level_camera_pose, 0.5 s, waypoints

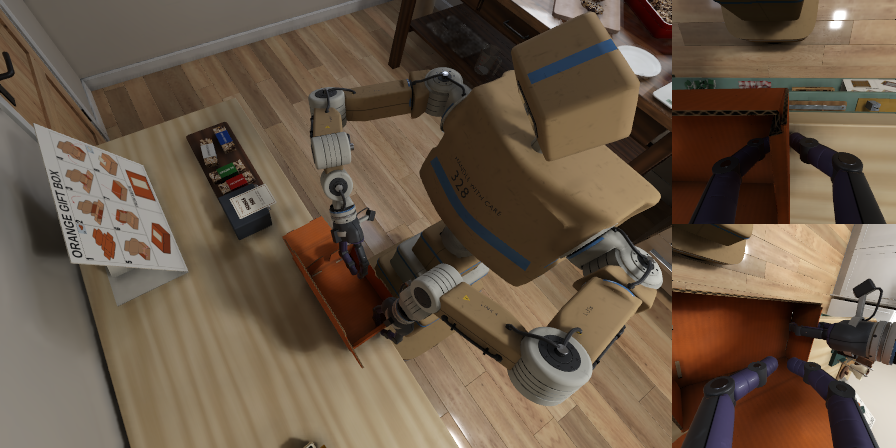R 99 788 285, 27 75 -60, 51 -64 -57, 9, tips 0 -15 146, 0 11 147. L 172 897 172, -17 98 -5, 55 5 -84, 6, tips 0 13 146, 0 -10 146. Base. Camera 1781, 5 88 47, 100 -6 0
R525697321527575440551436443009t500500500i500500500 L543724293483598495555505416006t500500500i500500500 B500500500

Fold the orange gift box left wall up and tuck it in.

R529700298526571435552433447004t500504500 L543724293483598495555505416000t500496498i500505498
